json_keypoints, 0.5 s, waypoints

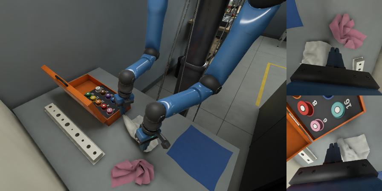R 447 -136 100, 16 -6 -99, -93 34 -17, 2. L 527 82 100, 17 -6 -98, 92 -34 18, 2. Base. Camera 772 252 701, -58 -44 -69, -63 77 4
{"right": {"points": [427.9, -129.5, 218.3, 457.1, -139.8, 101.9, 437.0, -132.4, 98.2]}, "left": {"points": [506.7, 89.1, 218.2, 537.0, 78.7, 102.1, 516.6, 86.2, 98.2]}, "base": [0.0, 0.0, 0.000]}

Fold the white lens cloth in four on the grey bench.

{"right": {"points": [409.1, -124.4, 243.1, 439.4, -134.3, 126.9, 420.3, -127.3, 123.2]}, "left": {"points": [488.5, 95.2, 243.0, 519.1, 84.2, 127.0, 500.0, 91.2, 123.2]}, "base": [-0.3, 0.0, 0.000]}
